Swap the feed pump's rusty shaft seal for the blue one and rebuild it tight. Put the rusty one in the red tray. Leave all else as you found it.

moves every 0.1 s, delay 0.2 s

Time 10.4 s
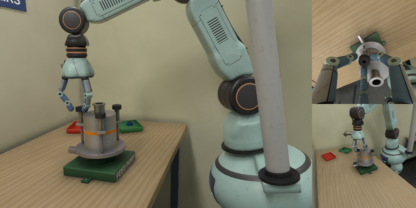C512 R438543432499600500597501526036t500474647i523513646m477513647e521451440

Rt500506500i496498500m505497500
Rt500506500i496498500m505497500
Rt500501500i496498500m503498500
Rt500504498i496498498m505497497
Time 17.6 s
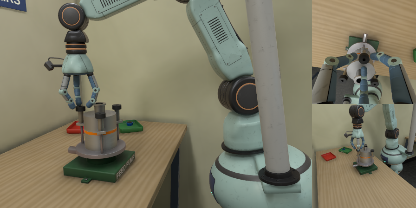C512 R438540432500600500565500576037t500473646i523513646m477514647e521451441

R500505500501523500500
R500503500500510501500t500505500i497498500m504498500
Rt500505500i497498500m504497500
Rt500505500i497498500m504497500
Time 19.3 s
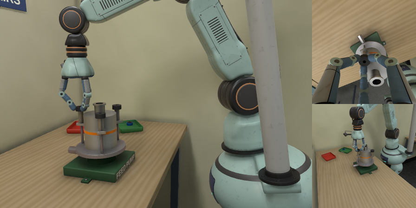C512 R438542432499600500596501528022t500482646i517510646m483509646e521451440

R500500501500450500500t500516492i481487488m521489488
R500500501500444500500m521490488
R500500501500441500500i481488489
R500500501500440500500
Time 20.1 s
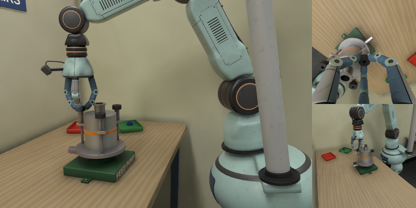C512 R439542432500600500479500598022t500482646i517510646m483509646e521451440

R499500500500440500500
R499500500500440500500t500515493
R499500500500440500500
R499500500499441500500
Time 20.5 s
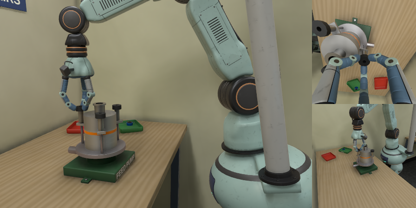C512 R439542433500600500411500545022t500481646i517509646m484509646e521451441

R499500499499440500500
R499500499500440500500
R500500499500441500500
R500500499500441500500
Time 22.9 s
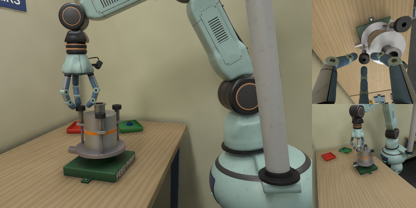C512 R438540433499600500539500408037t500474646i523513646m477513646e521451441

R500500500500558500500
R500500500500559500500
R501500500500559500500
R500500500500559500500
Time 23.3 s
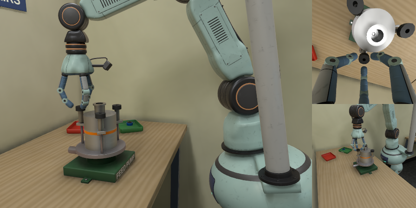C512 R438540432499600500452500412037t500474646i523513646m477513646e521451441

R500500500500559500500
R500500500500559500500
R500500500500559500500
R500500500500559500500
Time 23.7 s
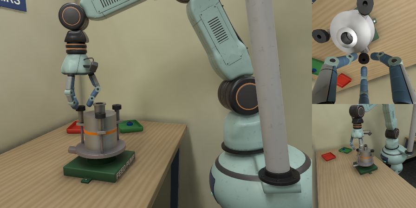C512 R438540432500600500402500482037t500474646i523513646m477513646e521451441

R500500500500558500500
R500500500500558500500
R500500500500559500500
R500500500500559500500
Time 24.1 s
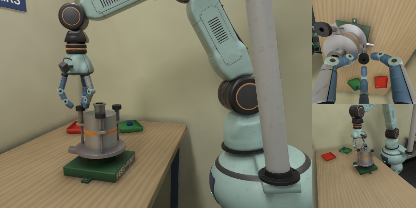C512 R438540432500600500425500566037t500474646i523513646m477513646e521451441

R500500500500559500500
R500500500500558500500
R500500500500559500500
R500500500501558500500
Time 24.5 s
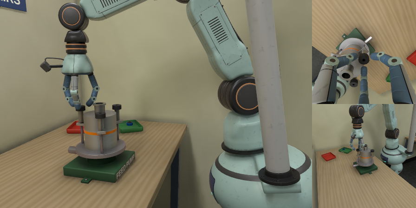C512 R438540432500600500505500600037t500474646i523513646m477513646e521451441

R500500500501560500500
R500502500500553500500
R500505500500543500500
R500506500500530500500t500505500i497498500m504498500
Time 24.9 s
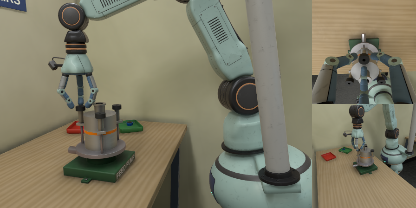C512 R438540432500600500580500560037t500474646i523513646m477513646e521451440

R500504500500516500500
R500501500500506500500t500505500i496498500m504498500
Rt500505500i496498500m504498500
Rt500505500m504498500
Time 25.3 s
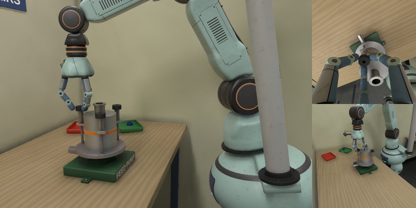C512 R438542433500600500596500526030t500478646i521512646m480512646e521451441

Rt500499500i496498500m504497500
Rt500503498i496498498m504497498
R500501500500492500500t500510495i489493494m511493493
R500501500500478500500t500516493i482490490m518490489
R500500500500463500500t500517492i482489489m519489488
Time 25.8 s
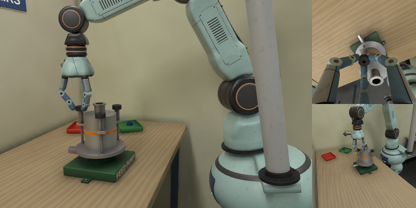C512 R438542433500600500597500526025t500479647i518511647m482510647e521451441

R500499500500451500500t500516493i482489490m519489489
R500499500500444500500
R500499500500441500500
R501499500500441500500
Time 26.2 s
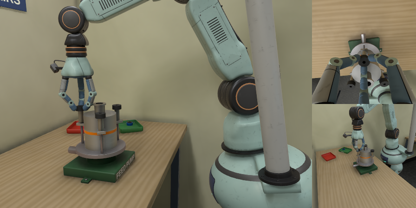C512 R438542432500600500571500570022t500482646i517510645m483510646e521451440

R500499500499441500500
R500499500499441500500
R500499501500441500500
R500500501500440500500
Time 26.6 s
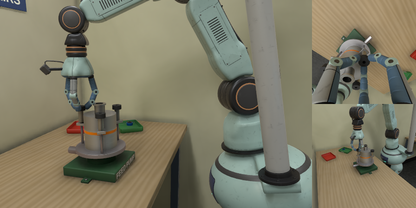C512 R438542432500600500490500599022t500482646i517510645m483510646e521451440

R500500500500441500500
R500499500500441500500
R500499501500441500500
R500500501500442500500
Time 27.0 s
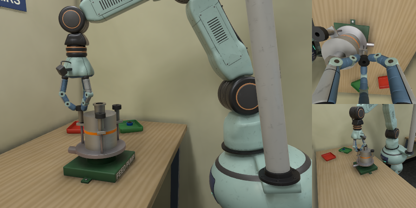C512 R438542432500600500416500554022t500481646i517509645m483509646e521451440

R499500500500440500500
R499499500500440500500
R499499500500442500500
R499500500500441500500
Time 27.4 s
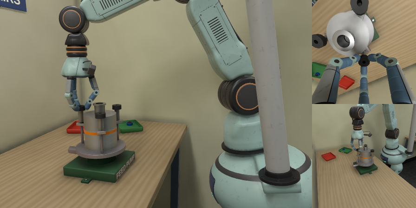C512 R438542432500600500405500468022t500481646i517509645m483509646e521451440

R499500500500442500500
R499499500500441500500
R499499500500441500500
R499500500499441500500
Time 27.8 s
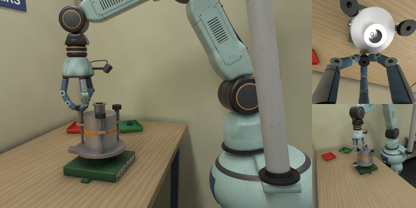C512 R438542433500600500465500406022t500481646i517509645m483509646e521451440

R499500500499441500500
R500499499500441500500
R500499499500441500500
R500500499500445500500t500508497i491495496m510494496
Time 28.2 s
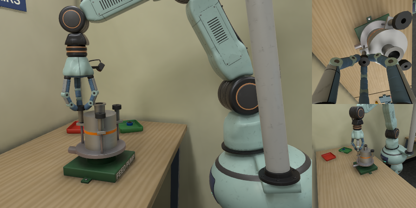C512 R438542433500600500551500414022t500482646i517510646m483510646e521451441

R500500499500453500500t500501500i499500500m501500500
R500500499500465500500t500498500i502501500m498501500
R500500500500482500500t500496500i503502500m497502500
R500498500500503500500t500494500i505503500m495503500
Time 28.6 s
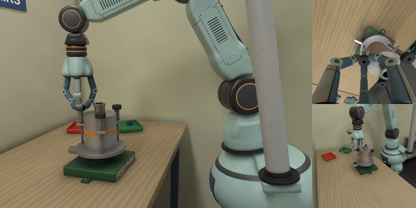C512 R438542433500600500597500478024t500481647i518510646m482510646e521451440

R500494500500524500500t500494500
R500494500500541500500i502501500
R500497500500552500500
R500499500500557500500
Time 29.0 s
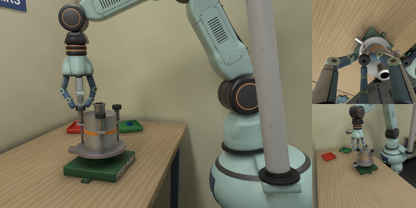C512 R438541432500600500597500477035t500475647i522513646m478513646e521451440

R500500500500558500500
R501500500500558500500
R501500500500559500500
R500500500500559500500
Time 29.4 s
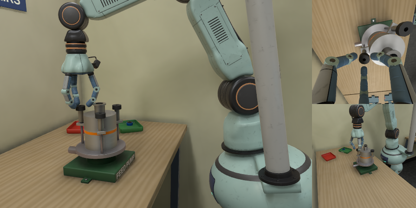C512 R438540432500600500548500413037t500473647i523513646m477513647e521451441

R499500500500560500500
R500500500500558500500
R500501500500558500500
R500500500500558500500
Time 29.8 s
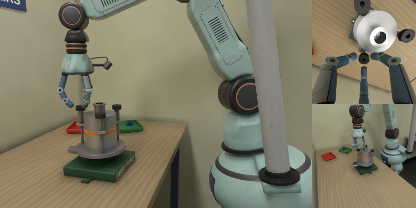C512 R438540432499600500462500408037t500473647i523513646m477513647e521451441

R500500500500558500500
R500500500500559500500
R500500500500559500500
R500500500500558500500
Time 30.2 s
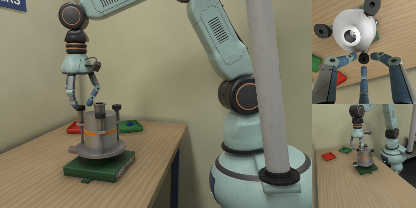C512 R438540432500600500404500472037t500473647i523513646m477513647e521451441

R500500500500559500500
R500500500500558500500
R500500500500560500500
R500500500500559500500
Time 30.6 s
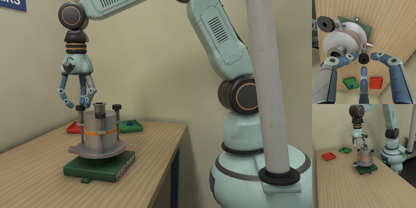C512 R438540432500600500417500556037t500473647i523513646m477513647e521451440

R500500500500558500500
R500500500500558500500
R500500500500559500500
R500500500501560500500
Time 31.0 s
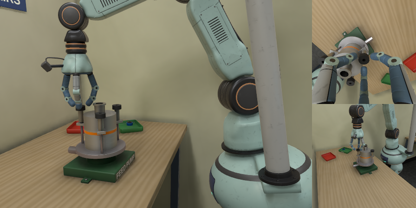C512 R438540432500600500493500600037t500473647i523513646m477513647e521451441

R500500500501559500500
R500503500500552500500
R500509500500543500500
R500510500500530500500t500505500i496498500m504498500
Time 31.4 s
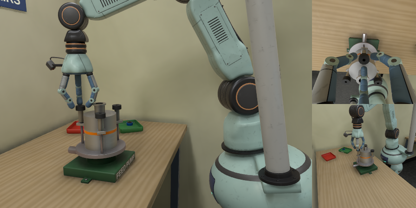C512 R438540432500600500573500568037t500473647i523513646m477513647e521451440

R500506500500516500500
R500502500500506500500t500505500m504498500
Rt500505500i496498500m504497500
Rt500505500i496498500m504497500
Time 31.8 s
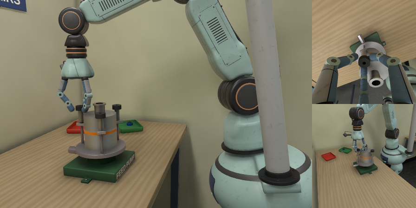C512 R438543432500600500596500527031t500477647i520512646m479512647e520451441

Rt500503500i496498500m500499500
Rt500504498i496498498m505497498
R500500500500492500500t500510495i489493494m513493493
R500500500500478500500t500512494i486492492m516491492
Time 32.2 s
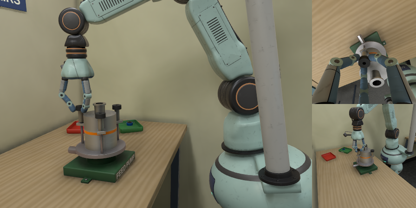C512 R438543432500600500597500526025t500480647i518511647m481511647e520451441

R500500500500464500500
R500499500500450501500
R500499500500443501500t500511495i486491493m516493492
R501500500500441500500i488490493m516495493
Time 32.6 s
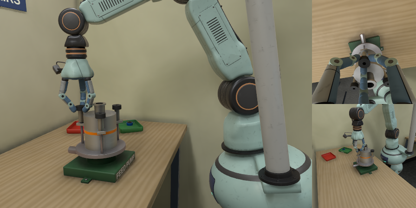C512 R438543432500600500579500562023t500481646i516510646m482509646e520451440

R500499500500442500500t500512494i487489492m518494491
R500499501500441500500t500514494i484488491m519492490
R500499501499441500500t500515493i482488489m521491489
R499499501499442500500
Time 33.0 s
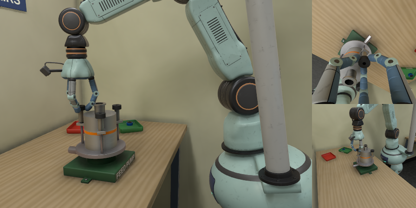C512 R438543432500600500501500600022t500482646i517510646m483509646e520451440

R499499500500441500500m520491489
R499499500500441500500
R499499500500440500500
R499499500499441500500
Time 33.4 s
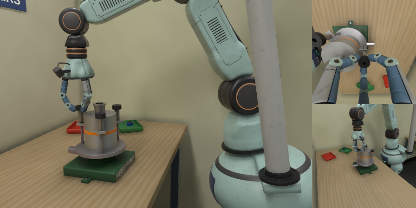C512 R438543432500600500423500564022t500481646i517510646m483509646e520451440

R499499500499440500500
R499499500500441500500
R499499499500442500500
R500499499500442500500
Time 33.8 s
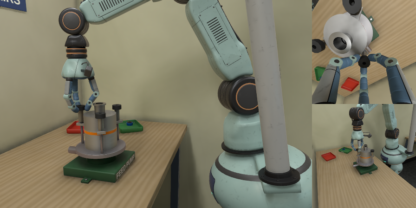C512 R438543433500600500402500479022t500481646i517509646m483509646e520451441

R500499499499441500500
R500499499499440500500
R500499499500441500500
R500499499500441500500
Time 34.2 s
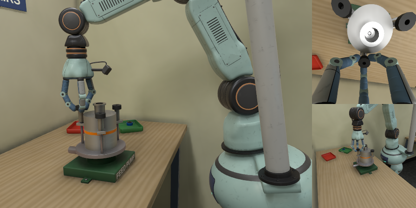C512 R438543433500600500454500411022t500481646i517510646m483509646e520451441

R500499500500441500500m520492489
R500499500500441500500
R501500500500440500500
R501499500500441500500
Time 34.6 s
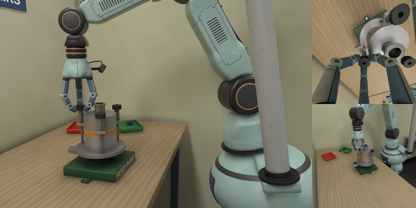C512 R438543433500600500541500409022t500482646i517510646m483509646e520451440

R500499500500445500500
R500498500500452500500
R501497500500465500500
R501496500500482500500
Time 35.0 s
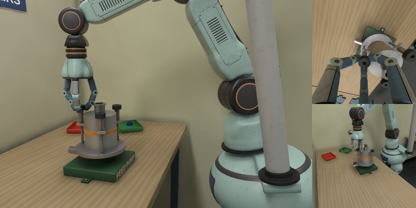C512 R438543432500600500595500470022t500482646i517510646m483509646e520451440

R500495501500494500500
R500495501500498500500
hold
hold
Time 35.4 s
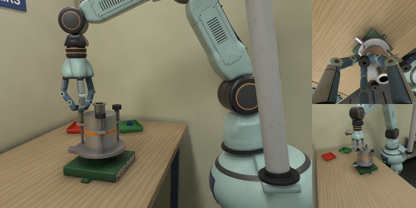C512 R438543432500600500600500495022t500482646i517510646m483510646e521451440

Rt500508497i490494495m511496495
Rt500499500i499500500m501500500
Rt500498500i502501500m498501500
Rt500497499i503501499m497501499
hold
Ri501501500
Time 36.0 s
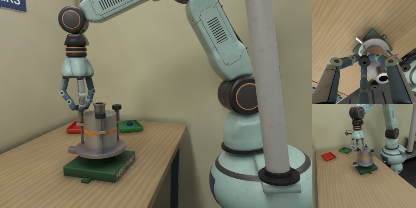C512 R438542433500600500600500495026t500480647i518511647m481511647e521451440

R500500499500509500500t500496500i503502500m497502500
R500499499500526500500t500496501i503502501
R500498500500542500500
R500499500500552500500
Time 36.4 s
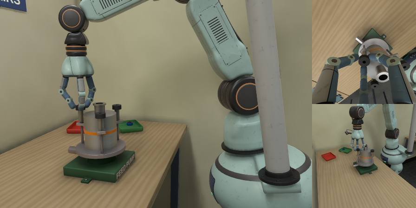C512 R438542432500600500599500490031t500477646i521512646m479511646e521451440

R501500500500557500500t500499500
R501500500500559500500
R500500500500559500500
R499500500500558500500
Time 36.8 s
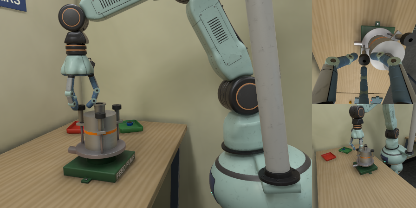C512 R438541432500600500566500425037t500474647i523513647m477513646e521451440

R500501499500558500500i501503500
R501501500500558500500
R500500500500558500500
R500500500500559500500
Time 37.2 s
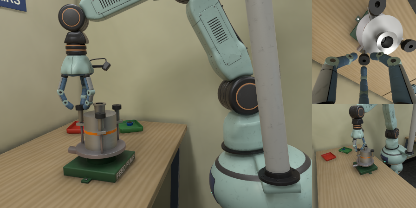C512 R438541432500600500483500401037t500473647i523513647m477513646e521451440

R500500500500560500500
R500500500500560500500
R500500500500559500500
R500500500500559500500
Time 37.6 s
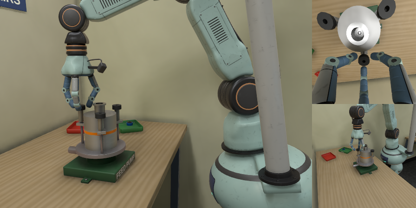C512 R438541432500600500413500451037t500473647i523513646m477513646e521451441

R500500500500558500500
R500500500500558500500
R500500500500559500500
R500500500500559500500
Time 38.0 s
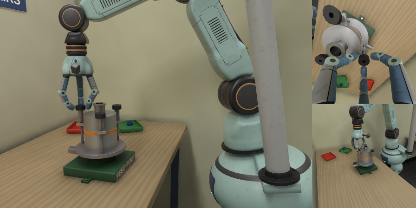C512 R438541432500600500407500537037t500473647i523513646m477513646e521451441

R500500500500560500500
R500500500500559500500
R500500500500559500500
R500500500501558500500
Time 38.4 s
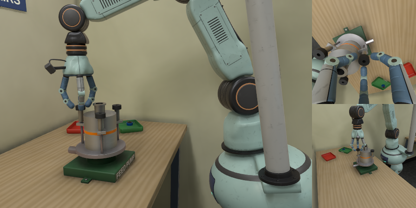C512 R438541432500600500471500596037t500473647i523513646m477513646e521451441

R500500500501559500500
R500500500500559500500
R500501500500553500500
R501505499500543500500m496500501
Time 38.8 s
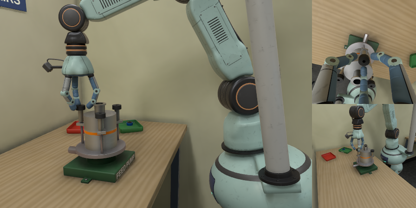C512 R438541432500600500556500583037t500473647i523513646m477513646e521451440

R500506499500529500500t500505500i496498500m503498501
R500504500500516500500
R500501501500506500500t500505500i496498500m504498500
R500500500t500505500i496498500m505497500
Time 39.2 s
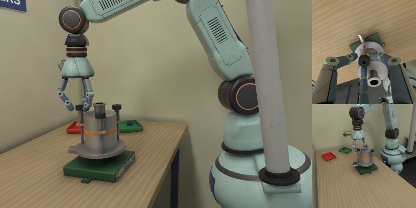C512 R438543432500600500595500531036t500474647i523513646m477513647e521451440

Rt500505500i496498500m505497500
Rt500501500i500499500m505497500
Rt500506497i493495496m507496496
R500500500500493500500t500511495i486492493m513492492
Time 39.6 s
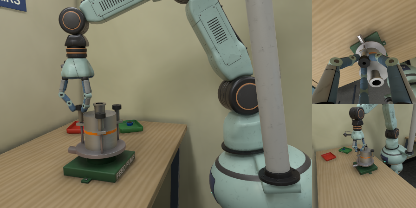C512 R438543432500600500596500526025t500480647i519511647m482510648e520451441

R500500500500479500500t500512494i485492492m514492491
R500500500500463500500m514492492
R500500500500451500500t500511495
R500499500500444500500t500511495i486491493m515492492
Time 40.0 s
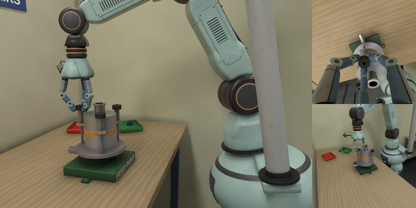C512 R438543432500600500588500547023t500481646i517511646m483510646e520451441

R500499500500441500500t500513494i484489491m517491490
R500499500500440500500m518490490
R500499500499442500500t500515492i482488489m520489488
R500499500499441500500
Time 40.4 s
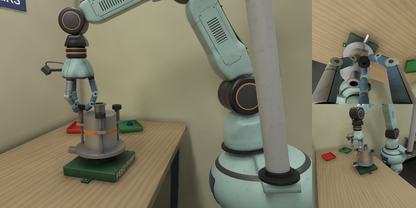C512 R438543432500600500523500597023t500481646i517511646m483509646e520451440

R500499500500441500500
R500499500500441500500t500515493i482488490
R500499500499442500500
R500499500499442500500
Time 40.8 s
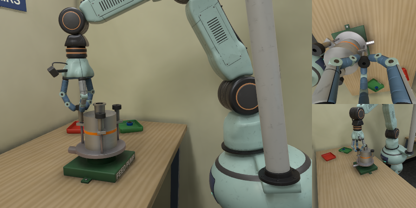C512 R438543432500600500438500579022t500482646i517510646m483509646e520451440

R500499500500441500500
R500499500500441500500
R500500500500441500500
R500500500500440500500
